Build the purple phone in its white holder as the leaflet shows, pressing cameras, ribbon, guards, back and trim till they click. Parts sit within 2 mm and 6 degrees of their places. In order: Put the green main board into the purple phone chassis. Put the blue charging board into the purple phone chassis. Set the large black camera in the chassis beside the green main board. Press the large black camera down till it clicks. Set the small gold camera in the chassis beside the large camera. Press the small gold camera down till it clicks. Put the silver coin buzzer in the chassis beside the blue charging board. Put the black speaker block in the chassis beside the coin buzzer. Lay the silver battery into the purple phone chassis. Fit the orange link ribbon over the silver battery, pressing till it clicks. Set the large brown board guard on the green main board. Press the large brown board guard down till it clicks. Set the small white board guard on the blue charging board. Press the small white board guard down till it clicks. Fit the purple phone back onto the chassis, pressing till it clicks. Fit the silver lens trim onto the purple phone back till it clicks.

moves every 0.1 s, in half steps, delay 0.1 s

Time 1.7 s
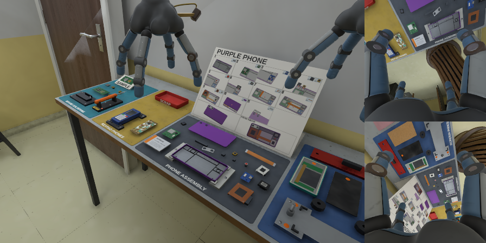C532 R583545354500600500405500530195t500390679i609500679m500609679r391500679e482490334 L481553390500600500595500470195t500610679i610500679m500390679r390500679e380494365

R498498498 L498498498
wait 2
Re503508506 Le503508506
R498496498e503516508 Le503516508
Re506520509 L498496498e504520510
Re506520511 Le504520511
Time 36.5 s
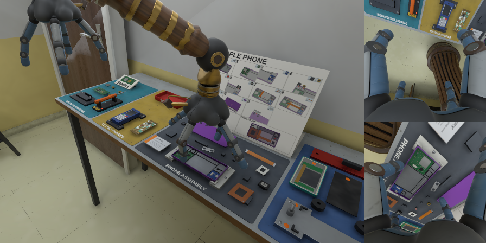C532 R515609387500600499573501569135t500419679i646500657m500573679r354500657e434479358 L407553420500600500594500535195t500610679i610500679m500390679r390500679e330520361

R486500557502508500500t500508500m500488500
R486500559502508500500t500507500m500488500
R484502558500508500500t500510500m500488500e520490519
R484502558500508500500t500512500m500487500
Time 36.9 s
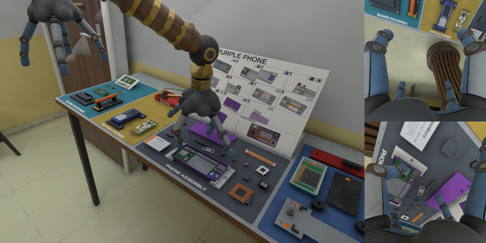C532 R511609401500600500577500564110t500429679i646500657m500559679r354500657e437477361 L407553420500600500594500535195t500610679i610500679m500390679r390500679e330520361

R486500557502506500500t500512500m500487495
R485500555502506502500t500512500m500487490
R485502555502508502500t500513500m500489487
R485502553502508500500t500513496m500489489
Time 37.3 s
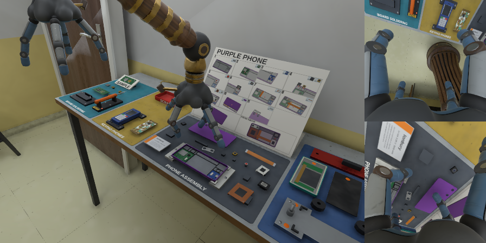C532 R507610414500600500580500560077t500444679i646500657m500541674r354500657e441476364 L407553420500600500594500535195t500610679i610500679m500390679r390500679e330520361

R485500551500506500500t500513490m500489493e524502512
R486500549500506500500t500511487m500490497e529502515
R490500546502506500500t500511488m500489499
R492500536502506500500t500510494m500495500
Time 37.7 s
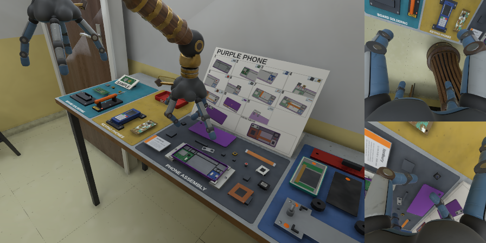C532 R504610426500600499584500555046t500462669i646500657m500528663r354500657e446476367 L407553420500600500594500535195t500610679i610500679m500390679r390500679e330520361

R492500526502504502500t500508498m500495500
R493498519502502502500t500505500m500497500
R497498515t500504500m500497500
Rt500504500
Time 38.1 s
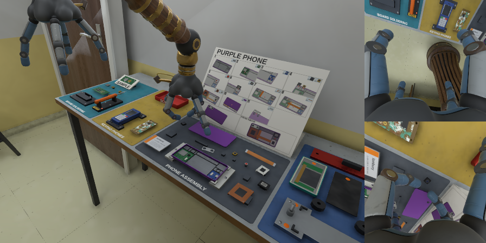C532 R502611433500600500585500552028t500473663i646500657m500521663r354500657e449477368 L407553420500600500594500535195t500610679i610500679m500390679r390500679e330520361

R500500500t500506499
Rt500502499i499500501m500498499r501500501
R502498498500502500500t500501499i496500504m500498499r504500504
Rt500501500i500500501m500499500r501500500
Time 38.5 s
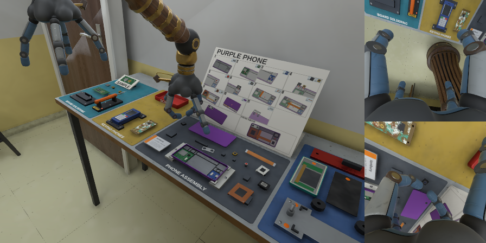C532 R501611434500600500585500552021t500478663i646500657m500519663r354500657e449478368 L407553420500600500594500535195t500610679i610500679m500390679r390500679e330520361

Rt500502499i498500502m500499499r502500502
hold
Rt500502501i502500498m500501501r495500496
Rt500501501r496500496
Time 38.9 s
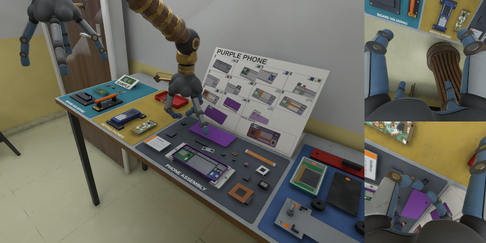C532 R502611434500600500586500551018t500480662i644500660m500518662r357500660e449478368 L407553420500600500594500535195t500610679i610500679m500390679r390500679e330520361

hold
Rm500501500r497500497
Ri503500497
hold
R502500498
R501512496500496500500r496500496
R501526496502494500500
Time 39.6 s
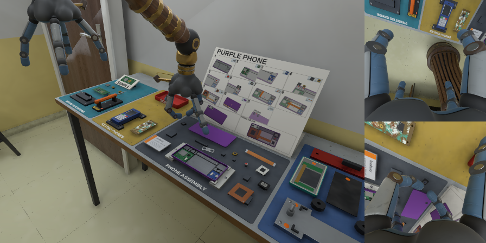C532 R502611434500600500586500552019t500481663i644500660m500519663r357500660e450478368 L407553420500600500594500535195t500610679i610500679m500390679r390500679e330520361

R501528496502496500500
R500524498500496502500r497500497e525518502
R502520498e525514504
R501516496r497500497e518514501
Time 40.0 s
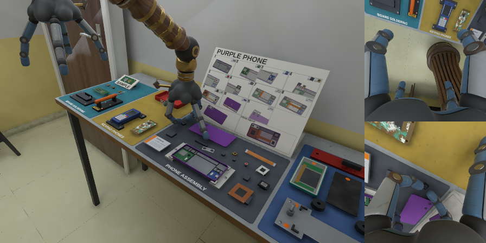C532 R501617434500600500584500555019t500481663i644500660m500519663r357500660e452482367 L407553420500600500594500535195t500610679i610500679m500390679r390500679e330520361

R502508498e512508500
hold
Rr497500497
Rt500503500i502500498m500497500r496500497
Rt500505500m500495500
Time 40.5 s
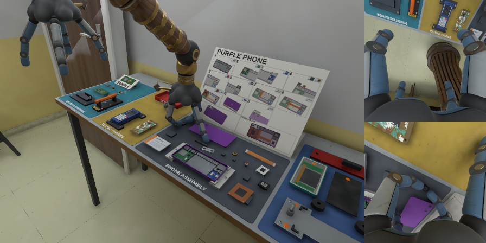C532 R502619434500600500584500555019t500481663i644500660m500519663r358500661e454483367 L407553420500600500594500535195t500610679i610500679m500390679r390500679e330520361

Rt500505500m500495500
Rt500505500m500495500
Rt500503500m500498500
Rt500501498i502500498m500497497r502500502
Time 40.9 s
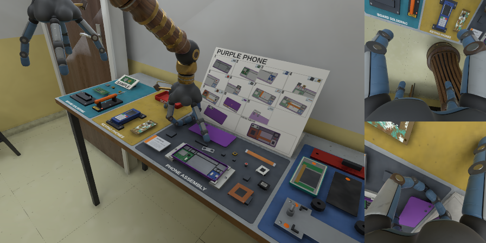C532 R502619434500600500584500555010t500485664i643500661m500515664r354500658e454483367 L407553420500600500594500535195t500610679i610500679m500390679r390500679e330520361

Ri500500499m500497497r505500504
Ri499500500
Rr503500503
Ri503500498m500498499r504500503
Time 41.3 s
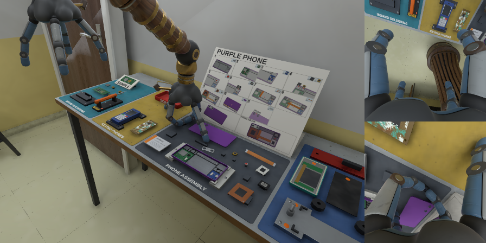C532 R502619434500600500584500555010t500485663i638500664m500515663r359500661e454483367 L407553420500600500594500535195t500610679i610500679m500390679r390500679e330520361

hold
hold
hold
R501488496
